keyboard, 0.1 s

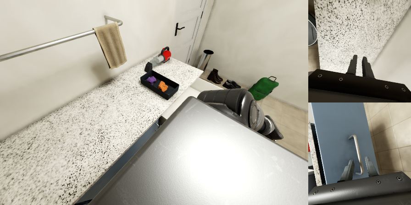R 576 766 385, -24 65 72, 53 71 -47, 34. L -500 390 -21, -23 87 44, -73 -46 51, 16. Base. Head -48 52. Camera 907, 0 79 61, 100 0 0

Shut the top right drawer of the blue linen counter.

R> a1 f4 w4
